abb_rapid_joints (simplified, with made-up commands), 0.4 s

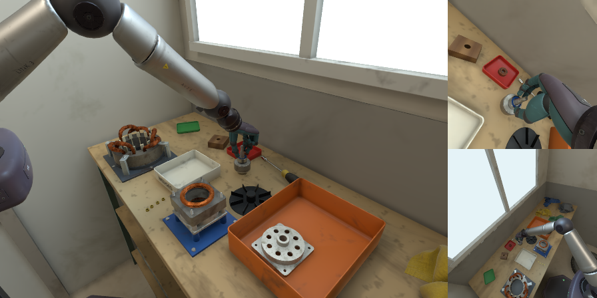R joints 28 65 22 75 -12 9 -20, 705 -108 912, 0 0 -100, 99 12 0, 25, tips 15 26 124, 24 66 125, 6 66 125, -10 40 66, -22 39 60. Torso joints 798. Base. Camera 221 -652 1360, 51 69 -51, 78 -62 -5
MoveAbsJ [27.8,64.7,22.2,74.7,-12.2,9.4,-19.6], v10, fine, tool0;
g_MoveTo 25.3;
Set_thumb [15.2,25.6,124.2];
Set_index [23.6,65.5,125.0];
Set_middle [6.3,66.3,125.0];
Set_ring [-10.1,39.9,66.2];
Set_little [-21.5,38.6,59.8];
Set_torso [798.2];
Set_base [0.0,0.0,0.0];

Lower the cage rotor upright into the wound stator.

MoveAbsJ [27.7,65.0,22.1,74.6,-12.2,9.1,-19.6], v10, fine, tool0;
g_MoveTo 22.7;
Set_thumb [14.8,26.9,124.7];
Set_index [24.1,66.3,126.1];
Set_middle [6.3,66.6,125.5];
Set_ring [-10.1,40.4,66.0];
Set_little [-20.9,39.1,58.9];
Set_base [0.0,0.1,0.0];
